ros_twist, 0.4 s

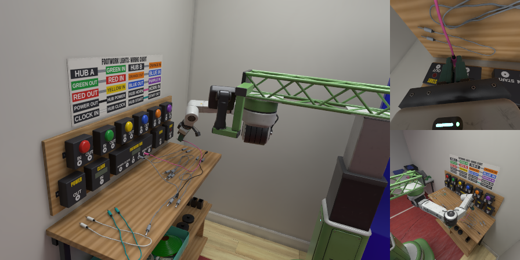R 814 -305 156, 40 -32 -86, 6 94 -32, 11. Base. Camera 210 1095 753, 32 -89 -33, -92 -37 9

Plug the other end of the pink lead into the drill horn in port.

twist: {linear: {x: 0.177, y: 0.018, z: -0.090}, angular: {x: -0.04, y: 0.00, z: 0.13}}
gripper: {position: 0.000}
cmd_vel: {linear: {x: 0.000, y: 0.000}, angular: {z: 0.000}}
